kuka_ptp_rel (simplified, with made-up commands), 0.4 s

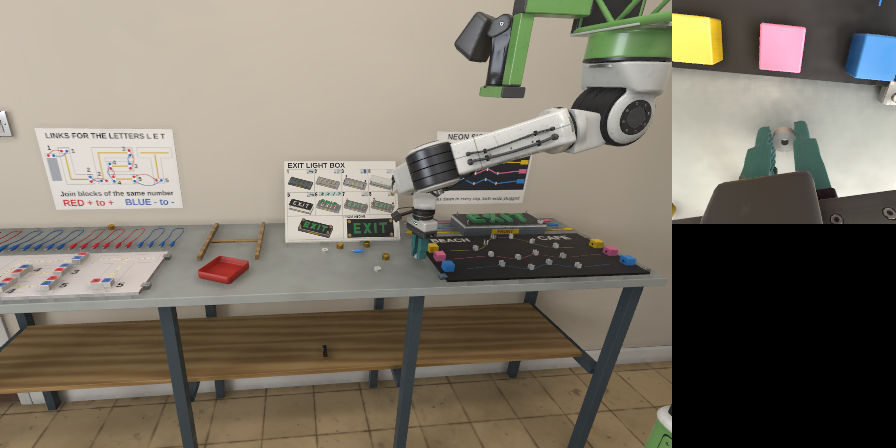R joints -93 75 113 100 -70 -71 61, 636 254 36, 0 0 -100, -96 -27 0, 20. Torso joints 549. Base. Camera -379 644 537, 93 -11 -36, -11 -99 2

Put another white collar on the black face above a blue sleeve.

PTP_REL {A1 1.35, A2 4.58, A3 -5.01, A4 4.74, A5 -4.78, A6 -4.66, A7 -3.31}
GRIP(0.4)
